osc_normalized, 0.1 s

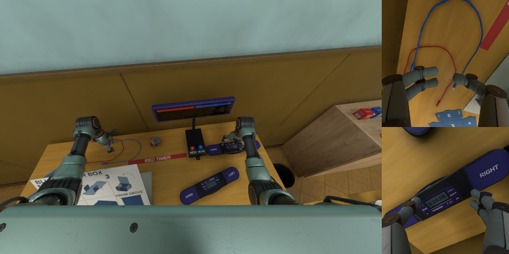R 498 -265 69, 0 1 -100, 33 94 1, 97, tips 0 -58 146, 12 56 147, -12 57 147. L 480 492 89, -2 2 -100, -88 -48 0, 24, tips 0 21 130, 12 -20 130, -12 -20 130. Base. Head 0 55. Camera 126 1 810, 57 0 -82, 0 -100 0

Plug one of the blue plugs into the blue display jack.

[-0.010, 0.027, 0.011, -0.003, 0.006, 0.189, -0.55, 0.000, 0.000, 0.000, 0.000, 0.000, 0.000, 0.000, 0.000, 0.000, 0.000, 0.000, 0.000, 0.000, 0.000, 0.000, 0.61, 0.000, 0.000, 0.000, 0.000, 0.000, 0.000, 0.000, 0.000, 0.000, 0.000, 0.000, 0.000, 0.000, 0.000]
